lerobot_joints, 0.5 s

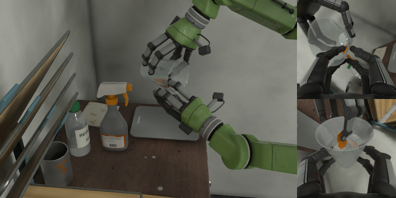R joints -10 -44 79 80 30 -96 -4, 520 -122 265, 56 10 -82, 59 65 48, 64, tips 18 -41 146, 18 39 146, -18 35 146, -18 -37 146. L joints -29 -20 23 69 -28 39 32, 505 -83 221, 76 -61 24, -9 -47 -88, 9, tips 18 15 147, 18 -9 147, -18 -7 146, -18 7 146. Torso joints 829. Camera 468 644 659, 9 -84 -54, -99 -10 0
{"right_j1.pos": -9.6, "right_j2.pos": -43.5, "right_j3.pos": 78.7, "right_j4.pos": 79.8, "right_j5.pos": 29.7, "right_j6.pos": -96.3, "right_j7.pos": -4.0, "right_grip.pos": 51, "right_thumb_x.pos": 18.4, "right_thumb_y.pos": -41.3, "right_thumb_z.pos": 146.4, "right_index_x.pos": 18.4, "right_index_y.pos": 39.2, "right_index_z.pos": 146.5, "right_middle_x.pos": -18.4, "right_middle_y.pos": 34.8, "right_middle_z.pos": 146.3, "right_ring_x.pos": -18.4, "right_ring_y.pos": -37.4, "right_ring_z.pos": 146.3, "left_j1.pos": -28.7, "left_j2.pos": -19.8, "left_j3.pos": 22.9, "left_j4.pos": 68.6, "left_j5.pos": -27.7, "left_j6.pos": 39.2, "left_j7.pos": 32.2, "left_grip.pos": 7, "left_thumb_x.pos": 18.4, "left_thumb_y.pos": 15.2, "left_thumb_z.pos": 146.6, "left_index_x.pos": 18.4, "left_index_y.pos": -9.4, "left_index_z.pos": 146.5, "left_middle_x.pos": -18.4, "left_middle_y.pos": -6.8, "left_middle_z.pos": 145.8, "left_ring_x.pos": -18.4, "left_ring_y.pos": 6.8, "left_ring_z.pos": 145.8, "t1.pos": 828.9}

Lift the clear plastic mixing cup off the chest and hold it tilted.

{"right_j1.pos": -9.5, "right_j2.pos": -43.5, "right_j3.pos": 78.7, "right_j4.pos": 79.9, "right_j5.pos": 29.7, "right_j6.pos": -96.3, "right_j7.pos": -4.0, "right_grip.pos": 39, "right_thumb_x.pos": 18.4, "right_thumb_y.pos": -35.0, "right_thumb_z.pos": 145.9, "right_index_x.pos": 18.4, "right_index_y.pos": 29.6, "right_index_z.pos": 144.8, "right_middle_x.pos": -18.4, "right_middle_y.pos": 27.4, "right_middle_z.pos": 144.5, "right_ring_x.pos": -18.4, "right_ring_y.pos": -28.1, "right_ring_z.pos": 144.8, "left_j1.pos": -28.0, "left_j2.pos": -22.1, "left_j3.pos": 23.4, "left_j4.pos": 70.3, "left_j5.pos": -28.9, "left_j6.pos": 39.5, "left_j7.pos": 33.1, "left_grip.pos": 0, "left_thumb_x.pos": 18.4, "left_thumb_y.pos": 12.3, "left_thumb_z.pos": 144.9, "left_index_x.pos": 18.4, "left_index_y.pos": -3.9, "left_index_z.pos": 144.4, "left_middle_x.pos": -18.4, "left_middle_y.pos": -4.4, "left_middle_z.pos": 144.8, "left_ring_x.pos": -18.4, "left_ring_y.pos": 4.4, "left_ring_z.pos": 144.8, "t1.pos": 828.9}
